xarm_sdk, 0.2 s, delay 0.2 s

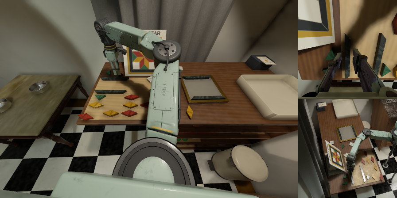R 773 274 892, 0 -1 -100, -100 -10 0, 31. Base. Camera 230 8 1302, 61 6 -79, 10 -100 0
arm.set_servo_cartesian([773.3, 273.7, 891.6, -179.9, -0.3, -84.5])
arm.set_gripper_position(220)
base.move(0.0, 0.0, 0.0)

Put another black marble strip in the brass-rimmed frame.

arm.set_servo_cartesian([770.8, 298.5, 870.7, -179.7, -0.1, -84.5])
